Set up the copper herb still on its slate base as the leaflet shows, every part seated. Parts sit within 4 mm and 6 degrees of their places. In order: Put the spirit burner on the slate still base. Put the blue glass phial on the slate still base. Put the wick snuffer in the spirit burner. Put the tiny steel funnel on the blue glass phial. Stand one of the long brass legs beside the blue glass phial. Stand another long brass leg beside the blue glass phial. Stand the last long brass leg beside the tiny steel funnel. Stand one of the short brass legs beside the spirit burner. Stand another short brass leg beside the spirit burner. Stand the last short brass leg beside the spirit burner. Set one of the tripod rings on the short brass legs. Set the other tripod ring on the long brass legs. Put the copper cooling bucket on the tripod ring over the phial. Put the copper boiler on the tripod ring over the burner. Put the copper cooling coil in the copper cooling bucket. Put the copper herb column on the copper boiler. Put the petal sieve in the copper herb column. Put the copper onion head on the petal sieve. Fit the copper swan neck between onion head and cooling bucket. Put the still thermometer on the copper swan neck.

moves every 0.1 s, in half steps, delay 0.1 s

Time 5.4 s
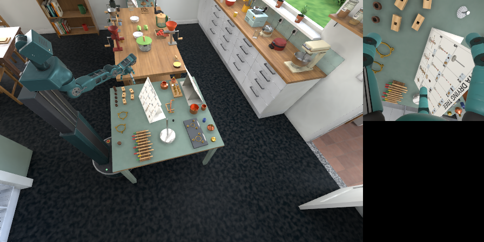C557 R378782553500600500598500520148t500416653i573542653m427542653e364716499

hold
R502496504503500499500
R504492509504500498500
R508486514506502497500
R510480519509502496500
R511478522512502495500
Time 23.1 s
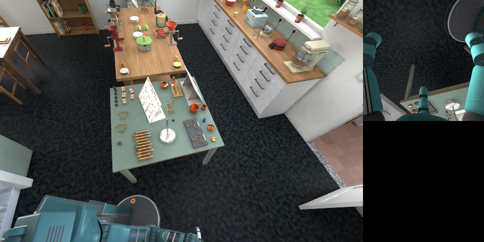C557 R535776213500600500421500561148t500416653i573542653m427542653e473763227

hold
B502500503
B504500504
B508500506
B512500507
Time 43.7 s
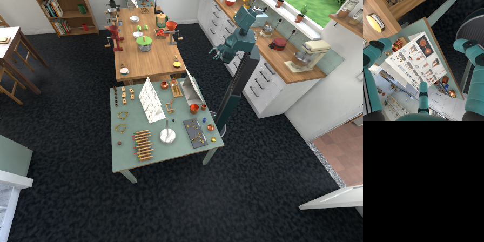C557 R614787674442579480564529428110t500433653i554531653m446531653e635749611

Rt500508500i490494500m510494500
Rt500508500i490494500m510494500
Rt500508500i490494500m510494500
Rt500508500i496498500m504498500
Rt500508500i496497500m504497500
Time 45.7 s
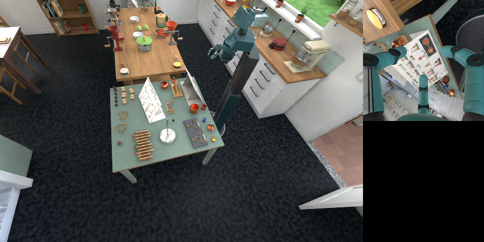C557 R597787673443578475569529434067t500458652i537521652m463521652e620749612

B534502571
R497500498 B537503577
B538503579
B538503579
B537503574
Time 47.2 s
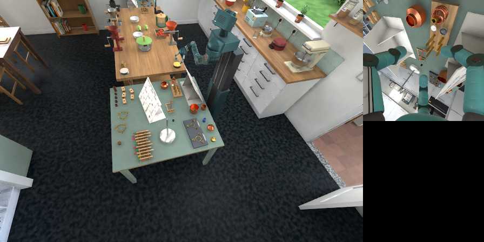C557 R506787639463579451593529476067t500458652i537521652m463521652e558749598

hold
R494496490503496502500 B500500500
R492490477506492506500
R487480458511486513500
R481472444515480518500
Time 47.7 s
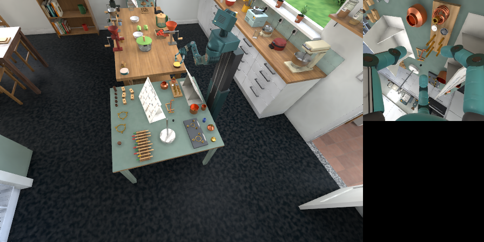C557 R505786636463579452593532480067t500458652i537521652m463521652e558753595

R477468432519476520500
R476468429521474519500
R475470431521474519500
R476472433522474522500
R477472434520474521500
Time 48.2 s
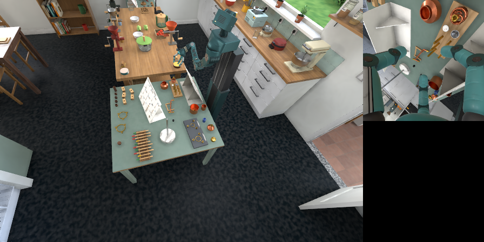C557 R498777617458581460586550510067t500458652i537521652m463521652e557762584

R479472435520474521500
R479472435520474521500
R479472435522474522500
R479470435522474522500
R479470435522474522500
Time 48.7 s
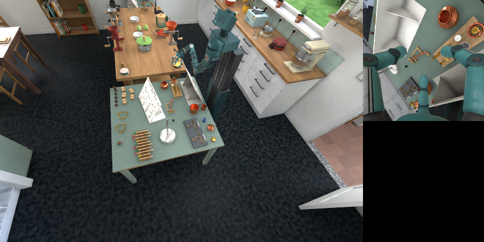C557 R493770603452581465572559536067t500458652i537521652m463521652e555767575

R480472438522476522500
R482472439522476522500
R480472438519476522500
R480472438519474522500
R480472438521476523500
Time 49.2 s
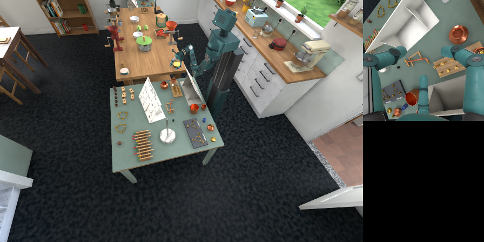C557 R488763587444577470550561562067t500458652i537521652m463521652e553770569

R482472439521476523500
R482472439521476523500
R482472439521476523500
R482474439520476525500
R482474439518476524500
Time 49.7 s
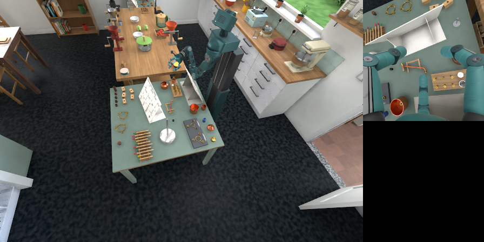C557 R483756571435570472523554581067t500458652i537521652m463521652e551772563

R482474439518476524500
R482474439520476525500
R484476438519476527500
R485478437517476526500
R485478437517476526500
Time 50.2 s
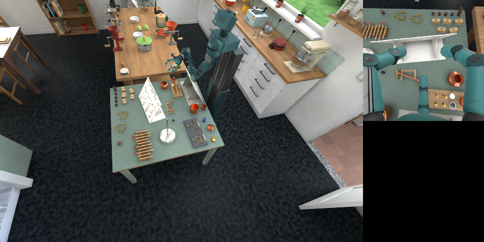C557 R477748554425559468491539592067t500458652i537521652m463521652e548772559

R485478437517476526500
R485478437516476528500
R486480435516476528500
R488482436516476528500
R488482436515476527500
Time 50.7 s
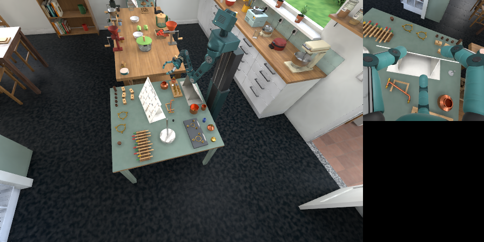C557 R474743539421547461467521592067t500458652i537521652m463521652e545773554

R487482438514476528500
R487482438514476528500
R489484439514476528500
R489486439514476528500
R490486437514476528500
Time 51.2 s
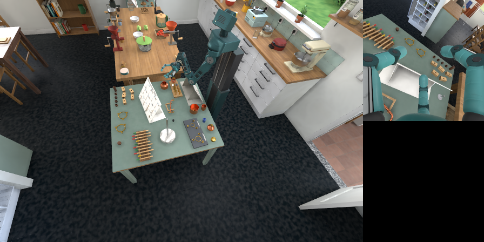C557 R471738522420533450446498584067t500458652i537521652m463521652e542773549

R491486435514476528500
R494488434513476530500
R494490437511476529500
R496490438511476529500
R496490438511476529500
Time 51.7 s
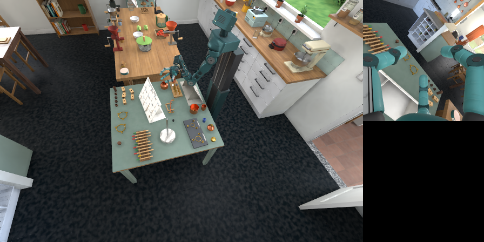C557 R469735504426518435433471568067t500458652i537521652m463521652e538772543

R499492437510474531500
R499494437508474530500
R500494436508476530500
R500494436509476528500
R501496436508476530500
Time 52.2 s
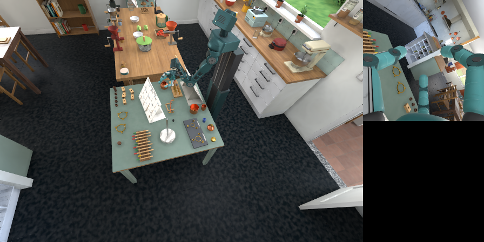C557 R469733487439506421431448549067t500458652i537521652m463521652e534770538

R500496438508474530500
R504500440507474529500
R507500439507476529500
R509500439507476529500
R511500440506474531500
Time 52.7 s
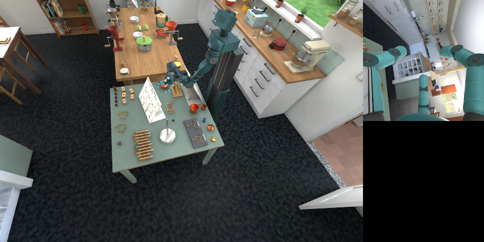C557 R470732471458497409439427531067t500458652i537521652m463521652e530768532

R513504441506474531500
R513506441504474530500
R515506442504474530500
R516506443504476530500
R518508444504476530500
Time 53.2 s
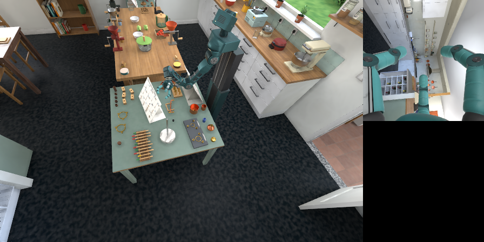C557 R475733455482492402455412516067t500458652i537521652m463521652e526765525

R520508445504474530500
R522510446504474530500
R523512447504474530500
R527512449502474529500
R529514450502474529500
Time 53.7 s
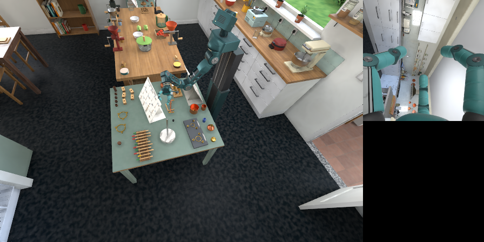C557 R481736441507493400478403505067t500458652i537521652m463521652e523762517

R530516451501474531500
R534518452501474531500
R536520453500474528500
R536520456500474528500
R538522457499474530500
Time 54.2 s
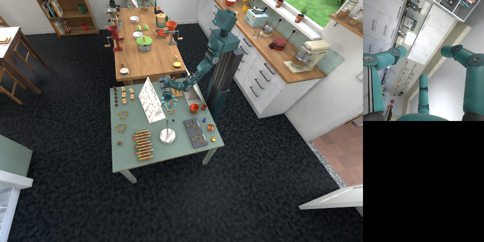C557 R490741429531498405503400503067t500458652i537521652m463521652e523759510

R541522459499474530500
R542524462499474530500
R545526466499474530500
R548530468499474530500
R550530469498474529500
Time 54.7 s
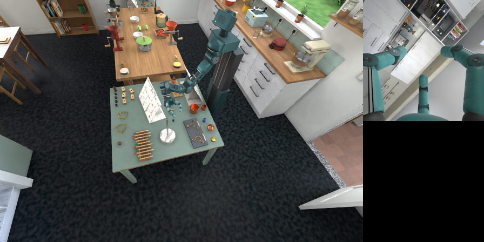C557 R502748420552509415528404507067t500458652i537521652m463521652e525758502

R551532471498474529500
R551532471498474529500
R554534473499472530500
R555534476498472529500
R556538481498474529500
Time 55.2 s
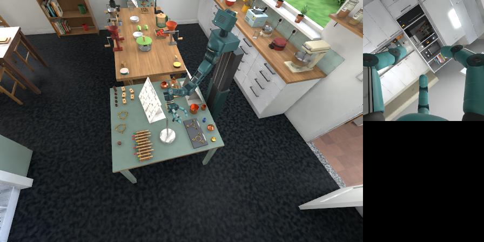C557 R516757413568522430548414519067t500458652i537521652m463521652e530758496

R552538486497476526500
R534524492499484518500
hold
hold
hold
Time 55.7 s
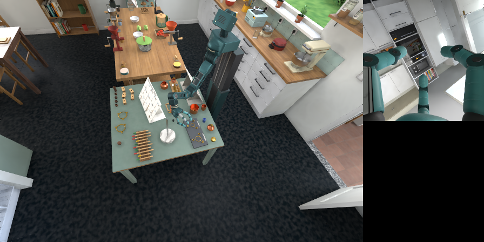C557 R523762411572531438556421525067t500458652i537521652m463521652e533759494

hold
R524516495499488511500
R548532493496478523500
R562544492496472528500
R561544493496472528500
